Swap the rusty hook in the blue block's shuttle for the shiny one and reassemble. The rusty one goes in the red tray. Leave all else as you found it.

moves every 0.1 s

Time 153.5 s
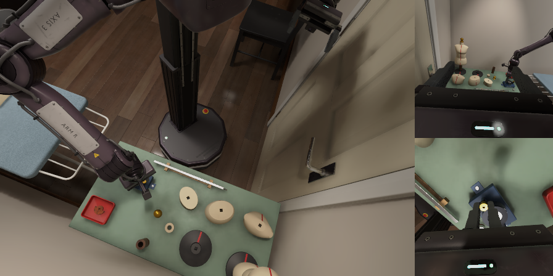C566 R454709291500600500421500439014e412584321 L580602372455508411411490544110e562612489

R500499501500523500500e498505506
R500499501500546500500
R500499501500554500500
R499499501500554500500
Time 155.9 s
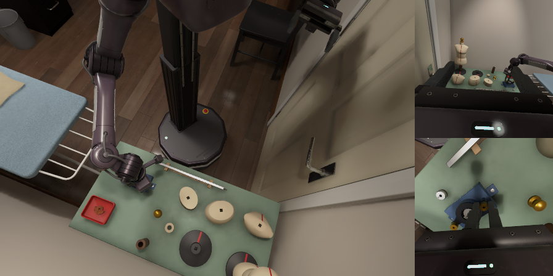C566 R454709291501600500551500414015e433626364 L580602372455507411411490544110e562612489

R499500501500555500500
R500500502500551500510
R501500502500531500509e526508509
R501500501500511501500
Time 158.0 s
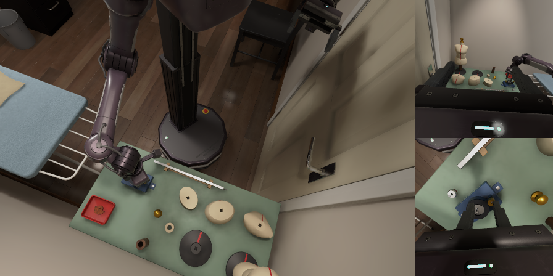C566 R452703295500600500562500421035e441629370 L580602372455507411411490544110e562612489

R496498510500466499500e470486500
R496499510501466499500
R496499509500466500500
R497499509500466500500
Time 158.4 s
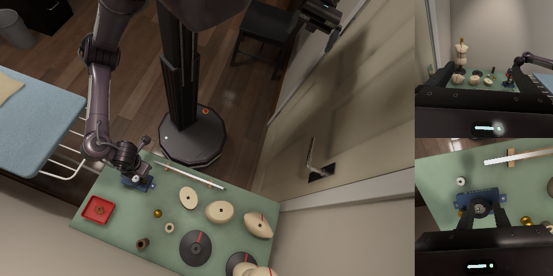C566 R450703299500600500593500464035e429623370 L580602372455507411411490544110e562613489

R497499509500466500500
R496499509500466500500
R496499510501465500500
R496499510503466500500
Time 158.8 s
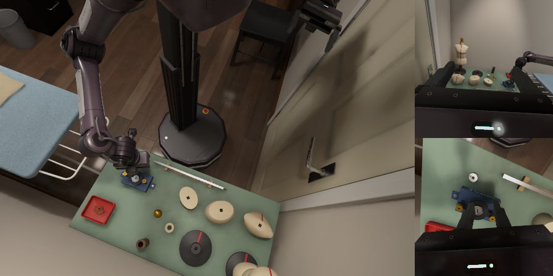C566 R449702303499600501599501516035e420616370 L580602372455507411411490544110e562613489

R496500510505466501500
R495500510506466503500e483485478
R495500510507467504500e480478468
R494501510508467505500e484479466
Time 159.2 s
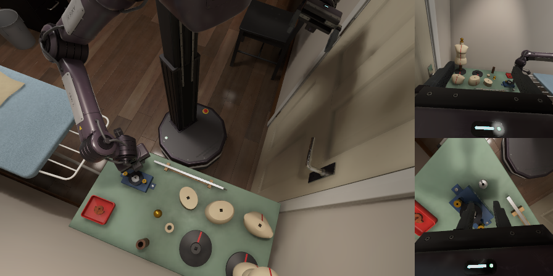C566 R447703307493599508577501564035e412609360 L580602372455507411411490544110e562613489

R494501509507468506500e488480466
R494501509505468507500e492484471
R494501509504467508500
R494502508504467509500
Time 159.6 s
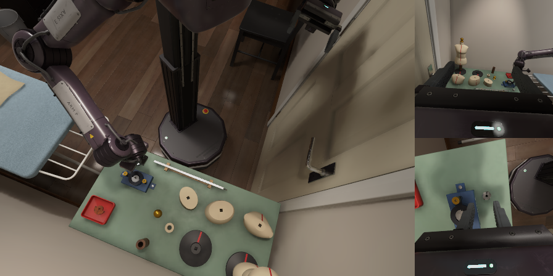C566 R444704311477597509536500593035e409602348 L580602372455508411411490544110e562613489

R494503506503467509500
R495503505501467509500
R496504503500467509500
R497505502499467508500
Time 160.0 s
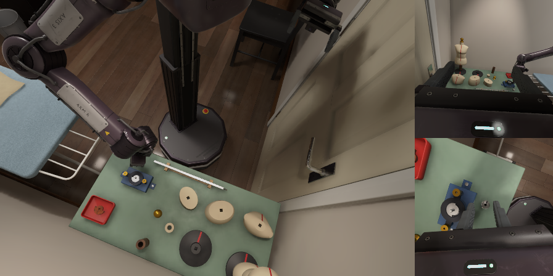C566 R442705312462592495486500599035e409599341 L580602372455508411411490544110e562613489

R497506502498468508500
R498506501497470507500
R500505500496471506500
R500505500496474505500
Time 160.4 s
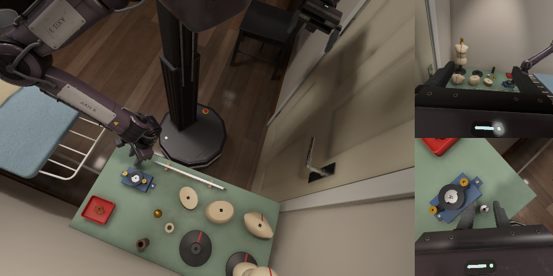C566 R441708312459587472442500582035e409591331 L580602372455508411411490544110e562613489

R499505500496477505500
R500504499495478504500
R500506499495478503500
R500510499495479503500
